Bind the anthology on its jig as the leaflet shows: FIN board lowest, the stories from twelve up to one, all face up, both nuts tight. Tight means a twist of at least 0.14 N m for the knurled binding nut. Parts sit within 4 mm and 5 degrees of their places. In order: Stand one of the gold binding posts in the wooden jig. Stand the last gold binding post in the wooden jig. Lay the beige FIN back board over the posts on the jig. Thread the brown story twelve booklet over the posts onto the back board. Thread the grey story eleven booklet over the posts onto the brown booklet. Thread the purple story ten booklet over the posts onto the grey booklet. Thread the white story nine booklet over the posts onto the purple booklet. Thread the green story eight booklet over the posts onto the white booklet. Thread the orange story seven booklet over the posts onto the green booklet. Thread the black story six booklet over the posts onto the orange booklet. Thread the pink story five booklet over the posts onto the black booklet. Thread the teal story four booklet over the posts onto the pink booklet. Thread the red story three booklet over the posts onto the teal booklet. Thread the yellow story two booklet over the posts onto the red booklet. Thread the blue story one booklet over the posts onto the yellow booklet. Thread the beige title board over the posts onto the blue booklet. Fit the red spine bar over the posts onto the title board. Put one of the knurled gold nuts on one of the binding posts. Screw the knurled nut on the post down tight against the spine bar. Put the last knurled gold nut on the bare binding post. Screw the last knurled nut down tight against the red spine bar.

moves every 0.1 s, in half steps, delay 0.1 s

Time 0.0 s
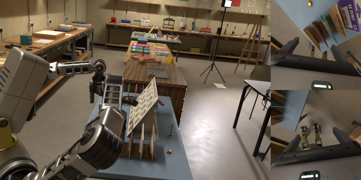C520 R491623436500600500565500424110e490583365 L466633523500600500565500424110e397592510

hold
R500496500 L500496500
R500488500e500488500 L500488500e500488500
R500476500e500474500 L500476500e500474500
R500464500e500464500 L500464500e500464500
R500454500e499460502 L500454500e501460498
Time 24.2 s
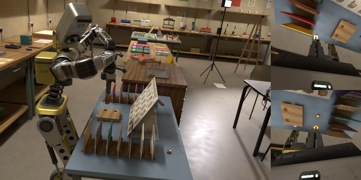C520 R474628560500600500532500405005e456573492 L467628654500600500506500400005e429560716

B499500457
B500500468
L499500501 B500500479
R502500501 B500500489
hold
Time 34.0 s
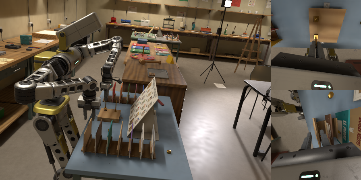C520 R456653525501598517600500497030e400598470 L468661613500600500477500403005e476573677

hold
R500500500
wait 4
L500504500
L500508500
L500510500
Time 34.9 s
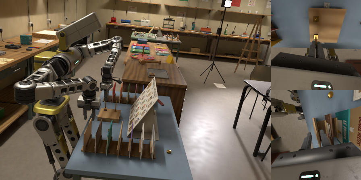C520 R456653525501598517600500497030e399598470 L468662613500600500477500403005e476573677

L500510500
L500508500
L500504500
L500504500
L500508500
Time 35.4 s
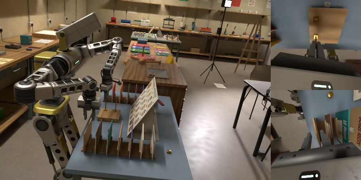C520 R456653525501598517600500497030e399598470 L468664613500600500477500403005e476575676

L500510500
L500510500
L500506500
L500504500
hold
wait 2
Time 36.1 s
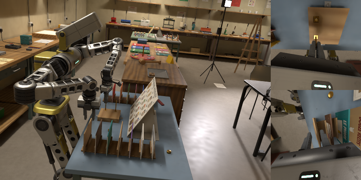C520 R456653525501598517600500497030e399598470 L468666613500600500477500403005e477576676

hold
hold
L500504500500500500525
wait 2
R500500500
R500510500 L500492500
R500526500 L500478500
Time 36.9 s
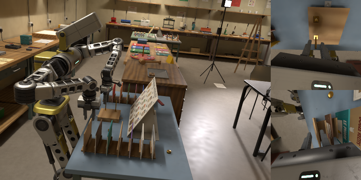C520 R456653525501598517600500497030e399598470 L468666613500600500477500403030e477576675

R498540500 L498458502500498500500
R498550498 L496438502502494502500e483460513
R500542498 L490438503507480509500e484460503
R500520500 L475456506515458519500e493476491
R500506500 L461478507522438528500e503494484
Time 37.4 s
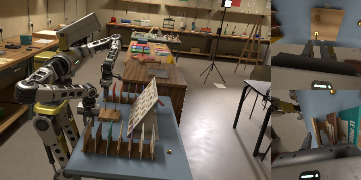C520 R456663525500598517600500497030e400598470 L466654614497600502484502401030e474569678

L451490508528424534500e507502480
R500500500 L447496508529416536500
L447496506529414536500
L448496504529414536500
L450496502529416536500e500518524
